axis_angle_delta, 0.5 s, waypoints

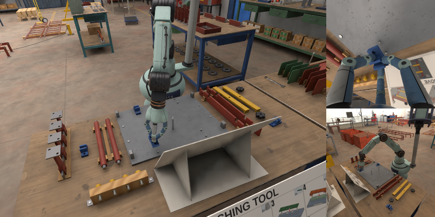R 503 -264 90, 9 -17 -98, 86 51 -1, 20, tips 0 -22 146, 9 5 145, -18 11 146. Base. Camera 1090 -436 676, -76 28 -58, 37 93 -4

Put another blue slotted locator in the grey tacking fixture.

position: 0.2 0.3 -0.4; rotation: 0.66 -0.59 0.46 0.2; gripper: 0.5; thumb: 0.0 1.8 -0.9; index: -1.7 -0.9 -1.1; middle: 2.1 -1.7 -1.4
base: 0.0 0.0 0.0
